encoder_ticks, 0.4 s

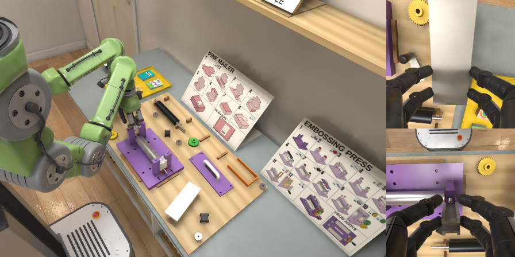R joints -37 -2 31 86 117 152 63, 401 43 164, 0 1 -100, 0 100 1, 20, tips 18 -18 146, 18 18 146, -18 19 147, -18 -19 147. L joints 4 -21 55 69 47 -130 -40, 447 225 125, 0 0 -100, -12 99 0, 49, tips 19 33 146, 18 -33 146, -18 -33 146, -18 33 146. Torso joints 834. Base. Camera 119 -595 895, 47 48 -74, 78 -63 9
1631,2024,2397,3028,3375,3780,2765,20,18,-18,146,18,18,146,-18,19,147,-18,-19,147,2095,1806,2674,2838,2582,571,1587,49,19,33,146,18,-33,146,-18,-33,146,-18,33,146,834,0,0,2048

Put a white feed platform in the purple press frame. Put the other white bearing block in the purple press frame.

1630,2048,2317,3045,3449,3689,2839,20,18,-18,146,18,18,146,-18,8,143,-18,-8,144,2095,1806,2675,2838,2583,570,1588,34,19,17,142,18,-11,140,-18,-10,140,-18,10,140,834,0,0,2048
